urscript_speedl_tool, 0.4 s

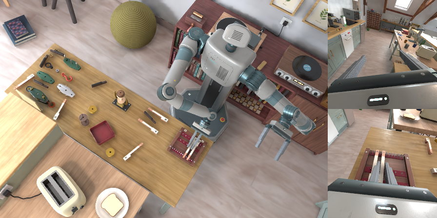R 340 1897 595, -44 59 -68, -84 0 54, 17. L 687 1496 448, -51 32 -80, -85 -35 40, 128. Base. Camera 1945, 8 91 41, 100 -8 0

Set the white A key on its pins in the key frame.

speedl(in_tool([0.067, 0.018, -0.046, -0.07, -0.01, 0.05]), a=5) # right
rq_move(220) # right
speedl(in_tool([0.000, 0.000, 0.000, 0.00, 0.00, 0.00]), a=5) # left
rq_move(0) # left
set_base([0.000, 0.000, 0.000])
